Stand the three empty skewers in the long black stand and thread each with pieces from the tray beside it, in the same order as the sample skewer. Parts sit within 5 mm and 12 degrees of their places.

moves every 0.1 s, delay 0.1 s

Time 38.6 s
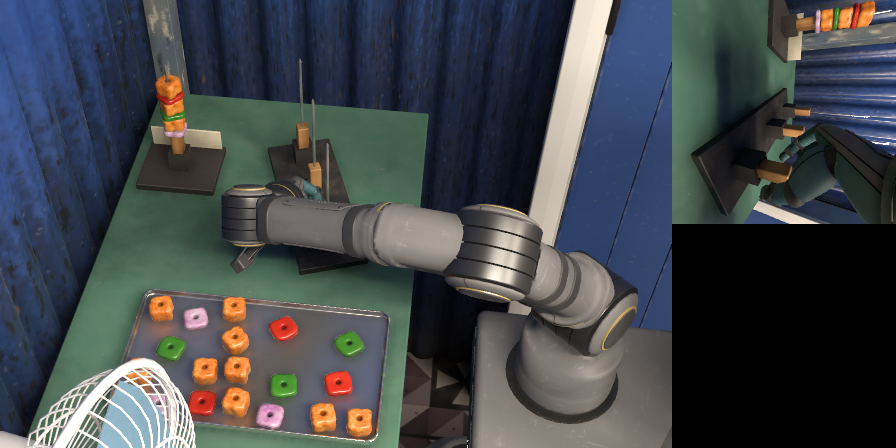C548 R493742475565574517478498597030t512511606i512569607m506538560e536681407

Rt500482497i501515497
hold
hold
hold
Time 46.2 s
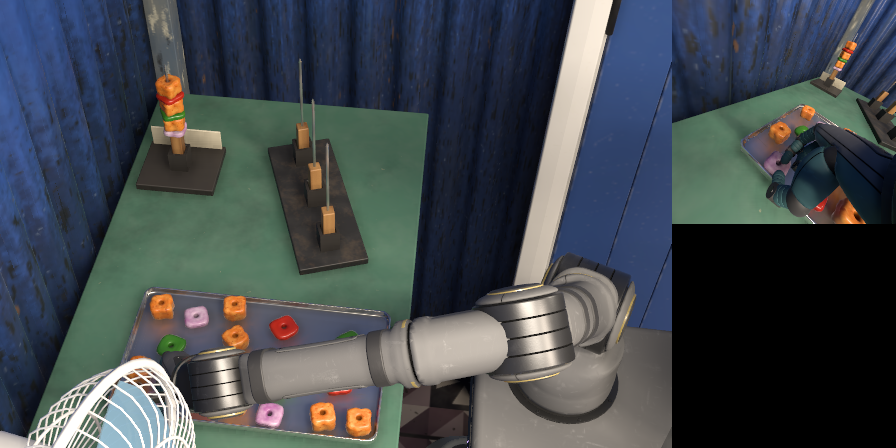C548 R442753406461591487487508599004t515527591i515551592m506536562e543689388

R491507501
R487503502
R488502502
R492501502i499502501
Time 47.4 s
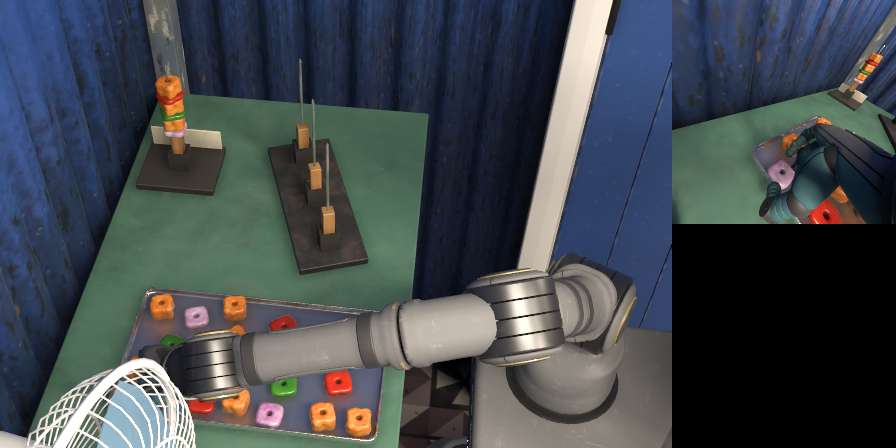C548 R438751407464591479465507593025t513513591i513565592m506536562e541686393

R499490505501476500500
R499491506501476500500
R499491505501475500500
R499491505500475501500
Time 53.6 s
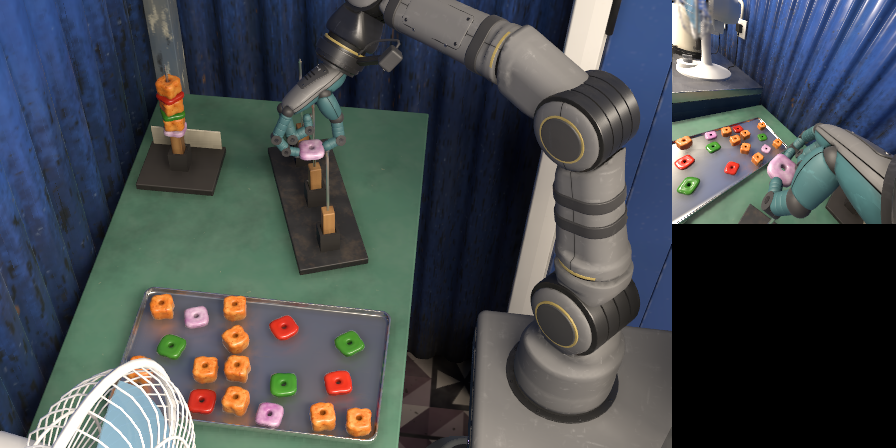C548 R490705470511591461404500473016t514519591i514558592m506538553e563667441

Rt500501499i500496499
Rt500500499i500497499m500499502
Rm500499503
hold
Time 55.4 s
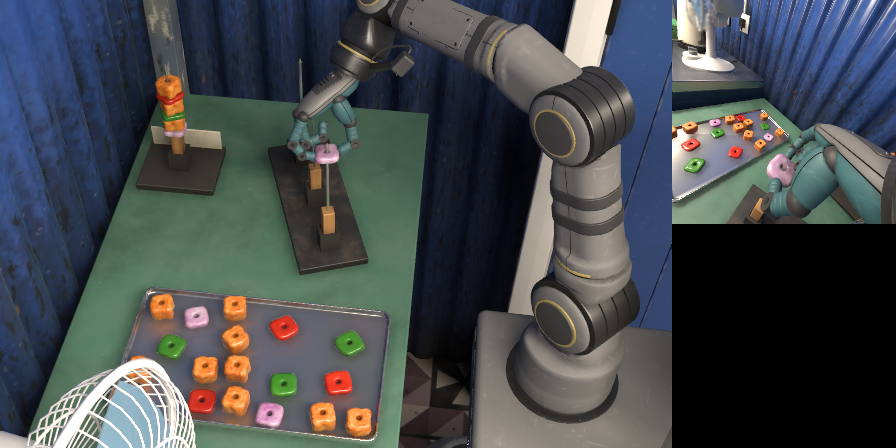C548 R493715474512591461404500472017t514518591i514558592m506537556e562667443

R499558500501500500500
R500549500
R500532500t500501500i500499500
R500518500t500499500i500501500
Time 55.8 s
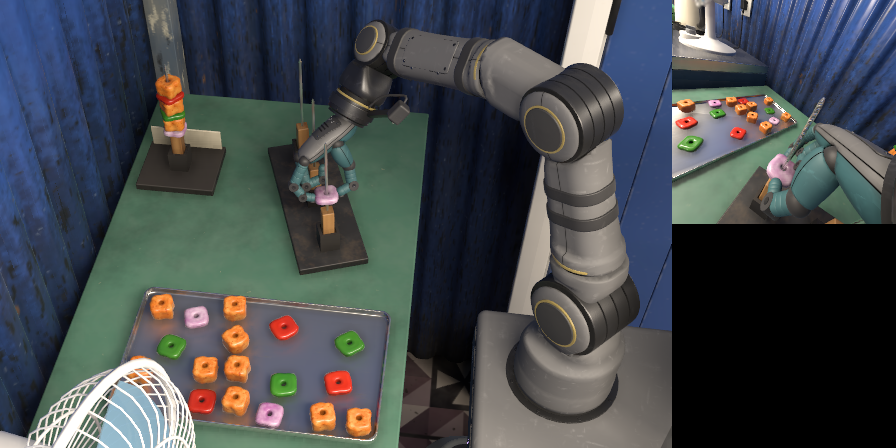C548 R493736474512591461404500472017t514518591i514558592m506537556e559669447

Rt500498500i500501500
Rt500497500i500502500
Rt500497500i500503500
Rt499496500i499504500
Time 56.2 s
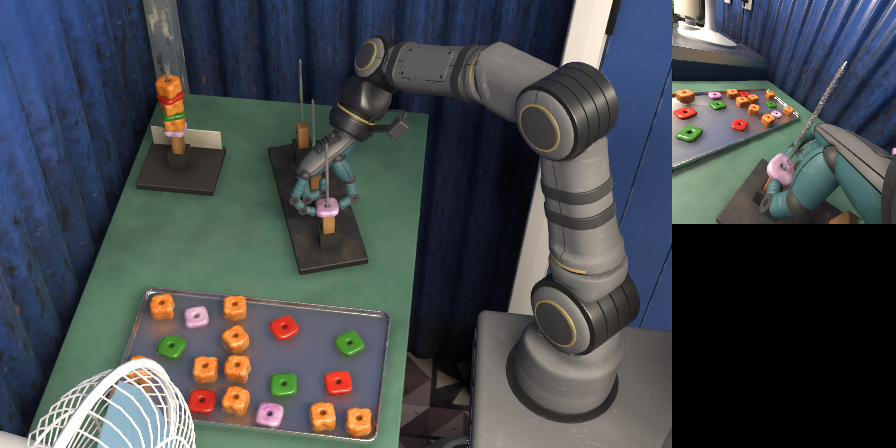C548 R493739474512591461404500472020t514516591i514560592m506537556e559669447

Rt499499500i499504500m500500502
Rm500500504
R500491500m500500504
R500476500m500500503
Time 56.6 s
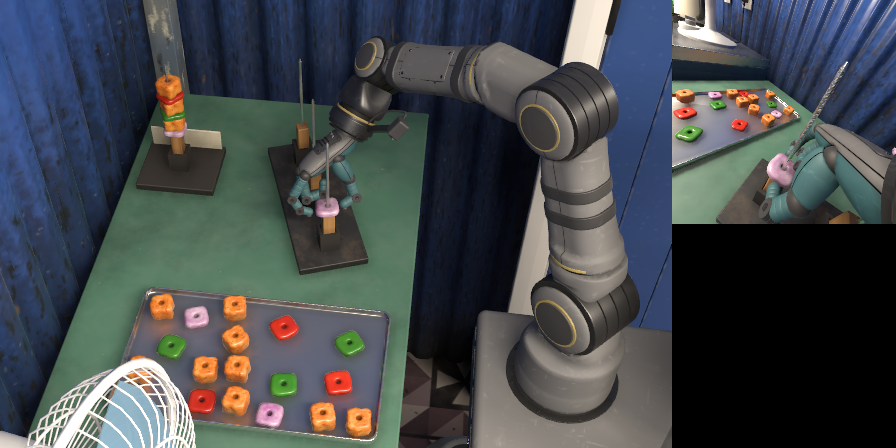C548 R493739474512591461404500472024t513514591i513564592m506537558e559669447

R499459500t500500499m500500502
R499445500
R499436500
R500432500
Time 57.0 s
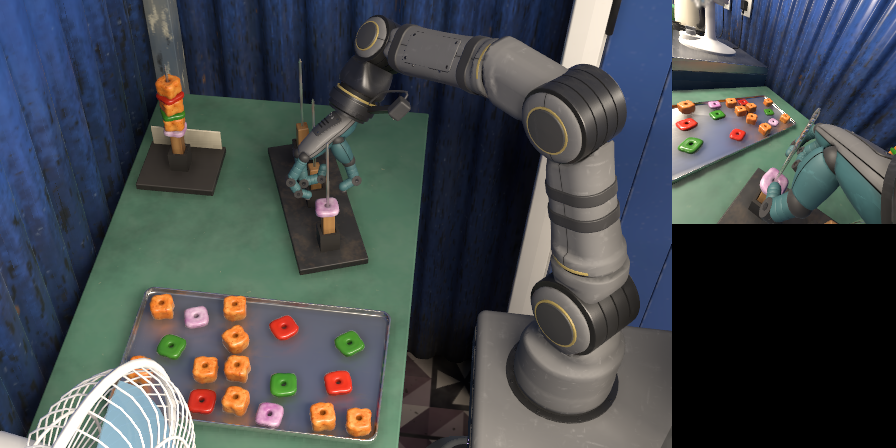C548 R493728474512592462404500472024t513514590i513565592m506537562e561668444

R497438492500501500500m500500501
R490453479500502500500
R483475463500504500500
R478499452499505500500
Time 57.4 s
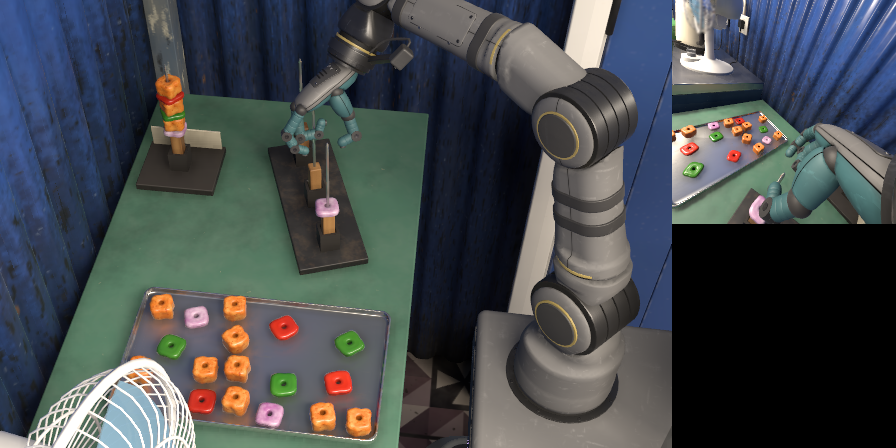C548 R492707472511592462404501473024t513514590i513565592m506537562e563667441

R475518447499506500500
R475530447499507500500
R476536448500507501500
R477539449500507501500
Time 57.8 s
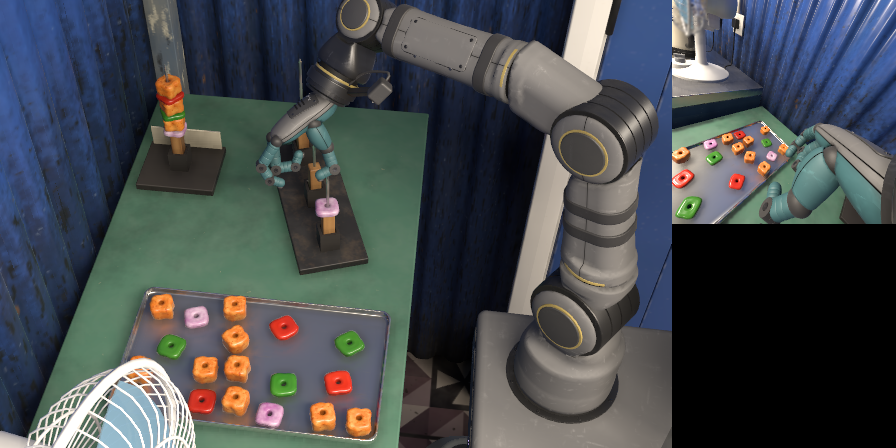C548 R484710456509591460402501479024t513514590i513565592m506537563e567665434

R477540450500506501500
R477541450500506500500
R477540449500507500500
R477540449500507500500
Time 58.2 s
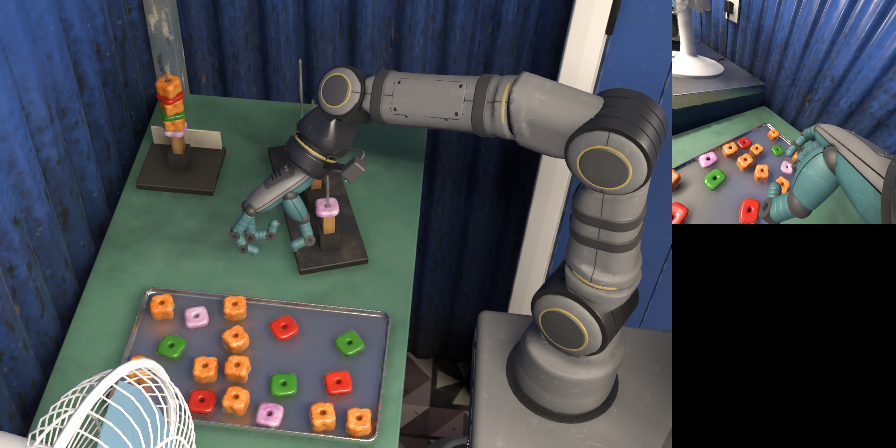C548 R477723439506591460401500486024t513514590i513565592m506537563e568665431

R477541450500507501500
R477543452500507501500
R481544459500506501500
R486541468500505500500
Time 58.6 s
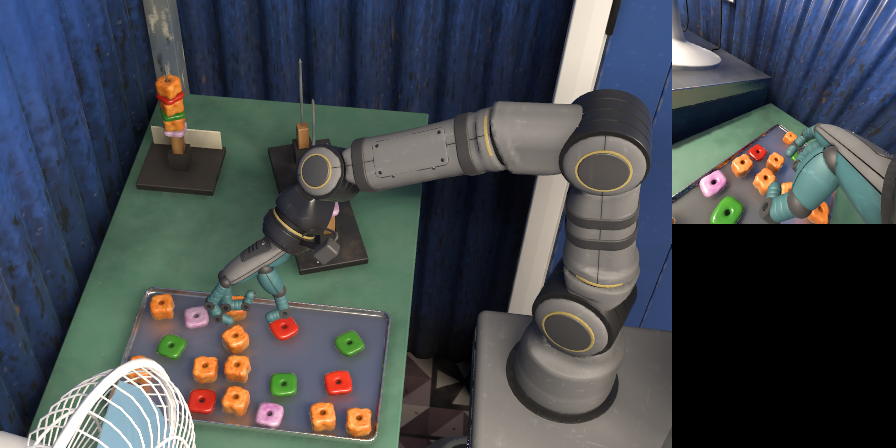C548 R469737422503591459400500494024t513514590i513565592m506537563e565665431

R491532480500504500500
R495519490
hold
hold
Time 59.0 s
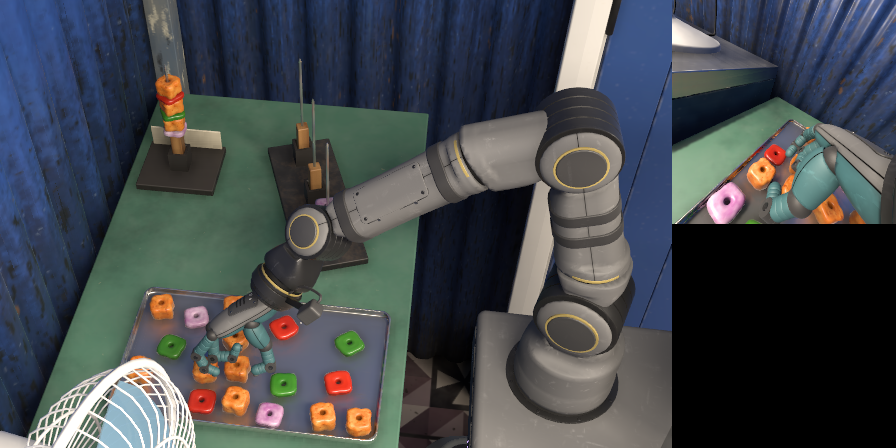C548 R466748413501591459400501499024t513514590i513565592m506537563e559666433

hold
R499507495500498501500
R499513490500496501500
R499518489500495500500
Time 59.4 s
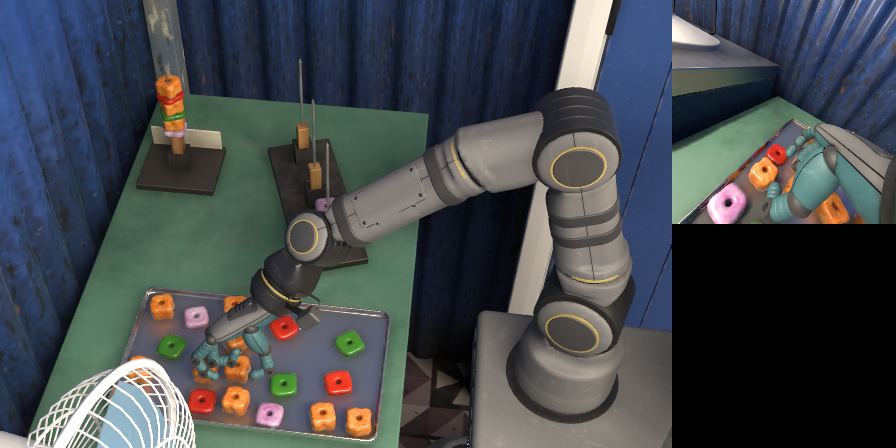C548 R465750412501591460400500498024t513514590i513565592m506537563e557667434

R500517491500495500500t500502500i500497499
R500513495500496500500t501504500i501495499
R500508499i501495500
R500504500t500503500i500495500
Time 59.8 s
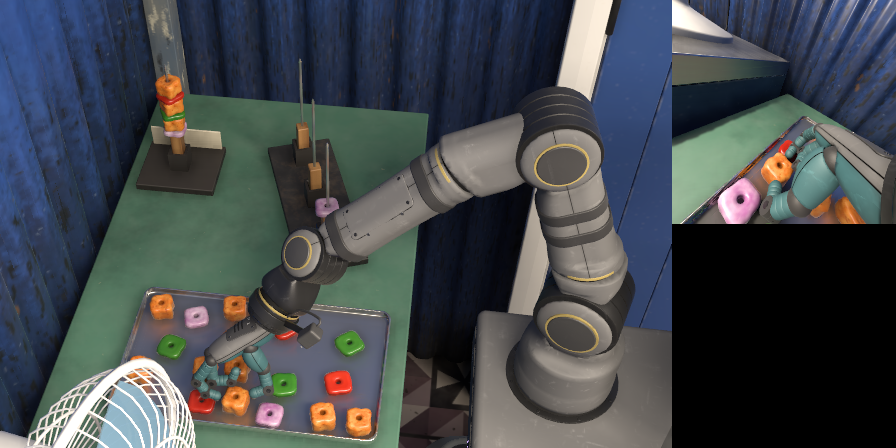C548 R465755409502591460400500493020t514516590i514561591m506537563e554668435

Ri500495500
Rt500502500i501495500
Rt500499500i500499499
Rt500502499i500498498m500500497
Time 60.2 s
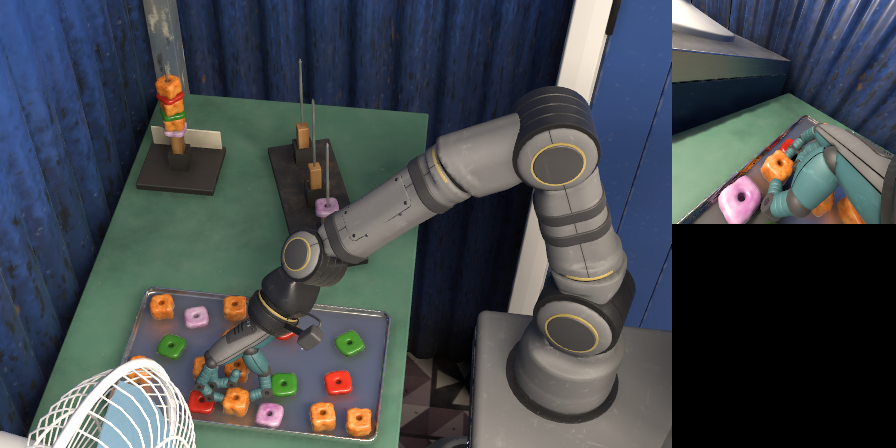C548 R465756409503591460400500493016t514518590i514557592m506537563e553668435

Rt500503499i500497498
R500492502t501505499i501496499
R502478505i501495499m500500497
R505464514500498500500
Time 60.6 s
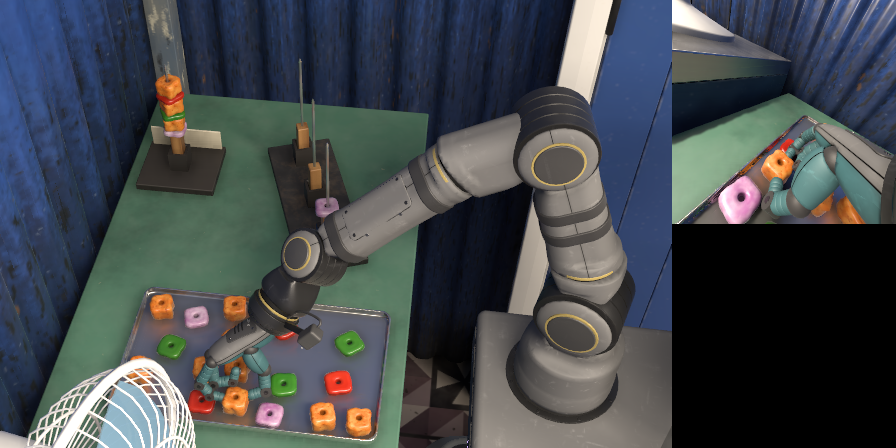C548 R465753410503591460400500493015t514520590i515557591m506537559e555668435

R511457527500496500500m500500497
R515455539500494500500m500500497
R519456546500493499500
R520457549500492499500
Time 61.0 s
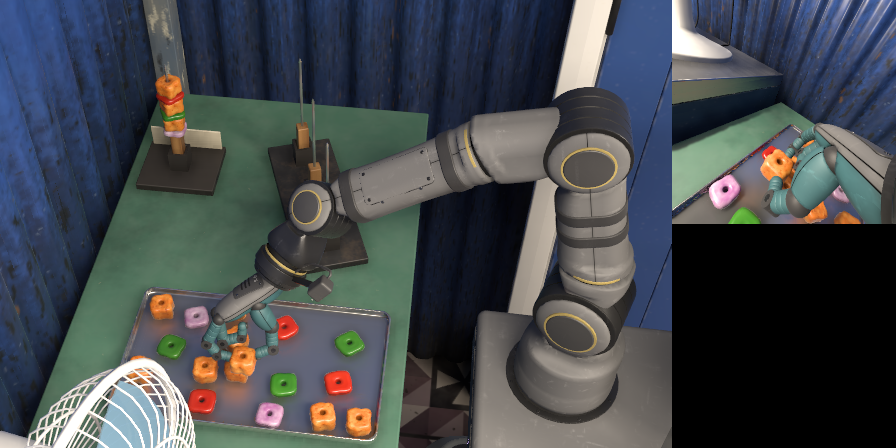C548 R469741418504592460401499488014t515520590i515557591m506537556e561666432

R521458550500491499500m500500498
R521458551500491500500
R521459551500491500500
R521459551499492500500
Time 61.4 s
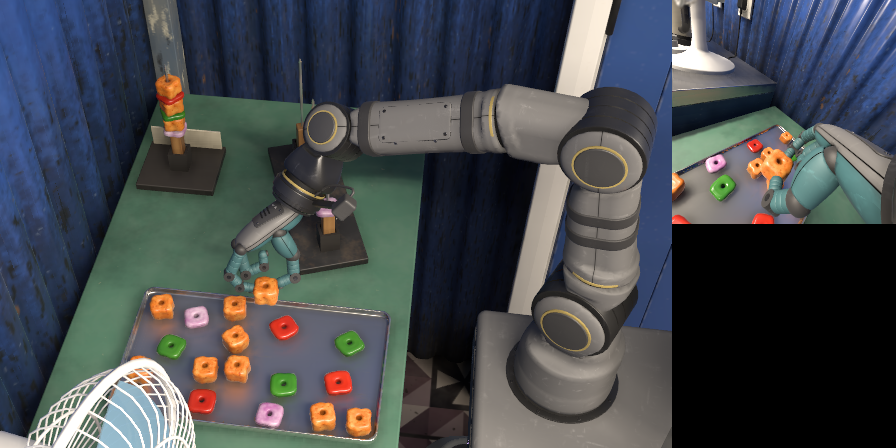C548 R476727434508592461402499479014t515521590i515557591m506537554e566665432

R521459551499492499500
R521460551500492499500
R521460552500491499500
R522463553500491499500
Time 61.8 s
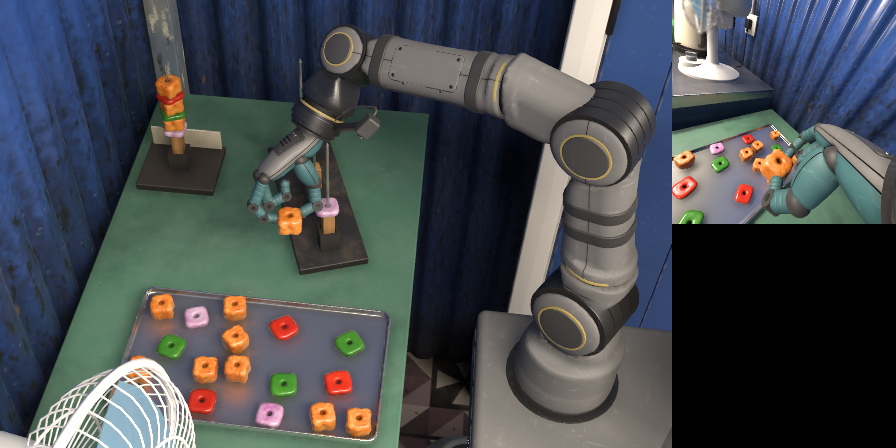C548 R483713451511591461404499470014t515521590i515557591m506537554e566665434

R523468555500491499500
R522477553500492500500
R519487547500493500500
R514495535
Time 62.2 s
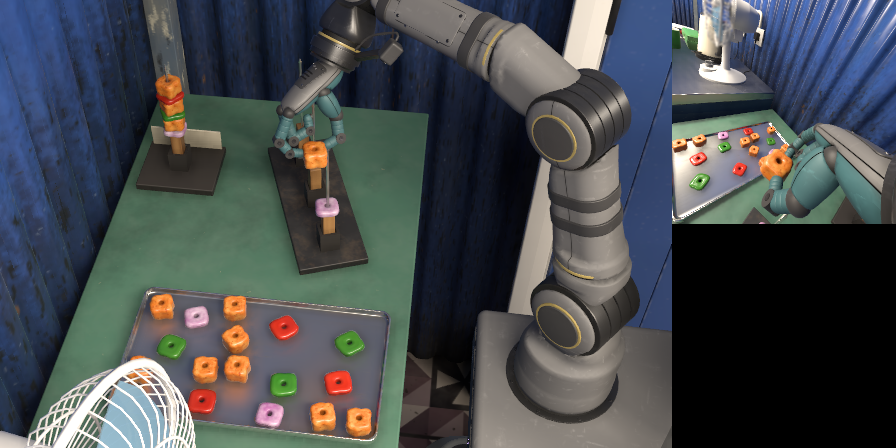C548 R490703468515592463408500461014t515521590i515557591m506537554e561667442

R508499520
hold
R500500502500499500500
hold
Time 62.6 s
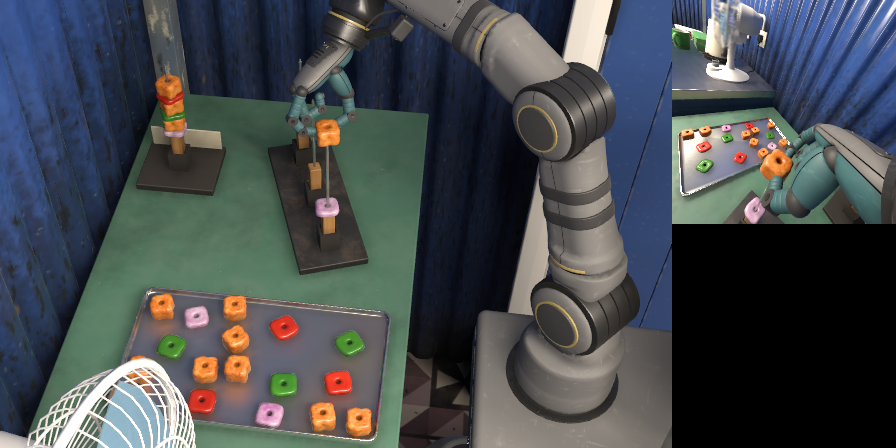C548 R493703475516591463409500459014t515521590i515557591m506537554e558669447

hold
R499501501
R499502502
R499504503
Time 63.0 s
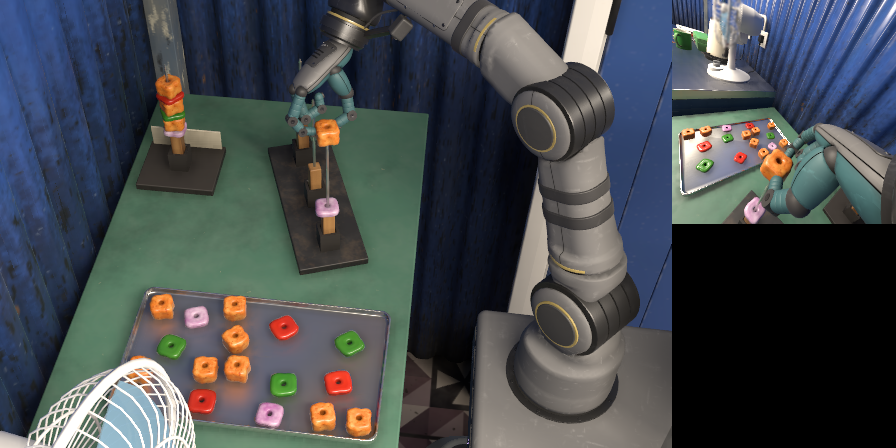C548 R493703476517591463409500458014t515521590i515557592m506537554e558669447

R499506502
R499510501
R499516500
R499527500
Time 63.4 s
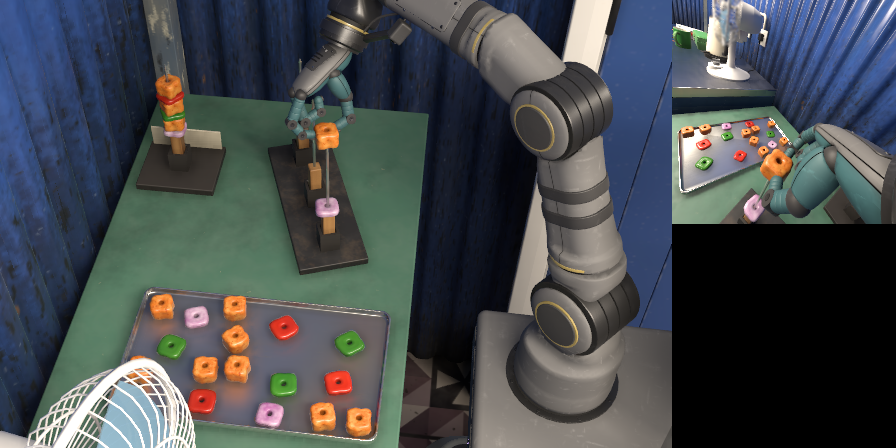C548 R493706476517591463409500458014t515521590i515557592m506537554e558669448

R500539500
R500551501
R500557500
R500554500
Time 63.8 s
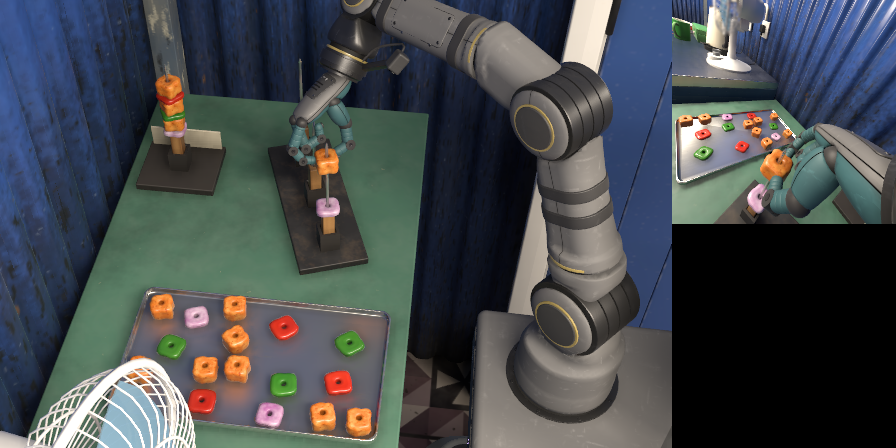C548 R493721476517591463409499458014t515521590i515557592m506537554e557669448

R500545500t499502499i500496499m500501499
R500529500t500501500i500499500m500500499
R500516500t500499500i500501500m500499500
R499506500t500498500i500501500m500499501
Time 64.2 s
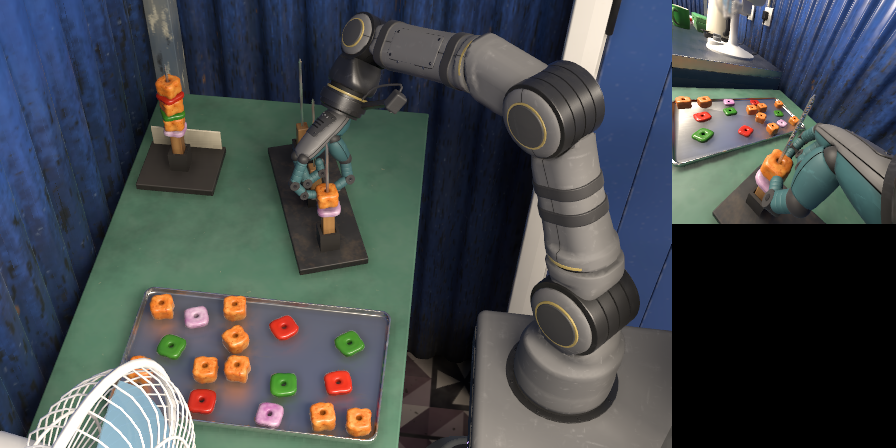C548 R493733476517591463409499458014t514520591i514558592m506537553e556670450

Rt500497500i500502500
Rt500497500i500502500
Rt500496500i500504500
Rm500500503
